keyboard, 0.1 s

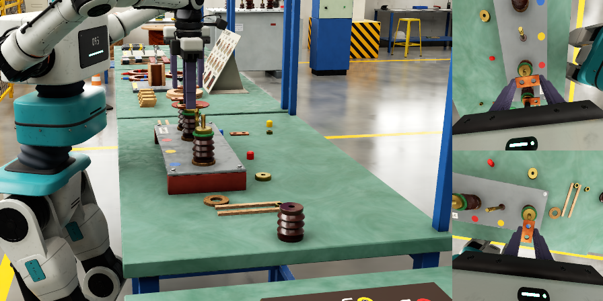R -91 311 1473, 0 100 0, 21 0 -98, 30. L -112 309 1727, 0 100 0, -97 0 -25, 63. Base. Camera 532, 0 28 96, 100 0 0

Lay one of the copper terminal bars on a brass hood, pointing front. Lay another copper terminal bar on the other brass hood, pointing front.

R> x9 L> a2 f1 w1 e1 x9
